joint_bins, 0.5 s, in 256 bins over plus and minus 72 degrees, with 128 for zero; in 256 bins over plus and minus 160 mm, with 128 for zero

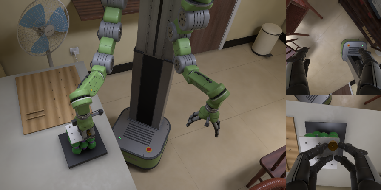R joints -11 31 13 64 127 139 86, 603 -95 977, 0 0 -100, 61 79 0, 24, tips 18 -21 147, 18 19 147, -18 9 143, -18 -9 143. L joints 40 -35 72 75 59 -147 109, 334 412 987, 0 0 -100, 0 -100 0, 126, tips 18 74 147, 18 -74 147, -18 -74 147, -18 74 147. Torso joints 821. Base. Camera 1144 317 1993, -65 -19 -74, -37 93 8

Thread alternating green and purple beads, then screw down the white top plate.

127 128 130 125 129 127 105 61 128 127 128 128 129 128 128 137 131 128 117 131 128 128 128 128 128 128 128 255 128 128 128 128 128 128 128 128 128 128 128 128 128 128 128 128
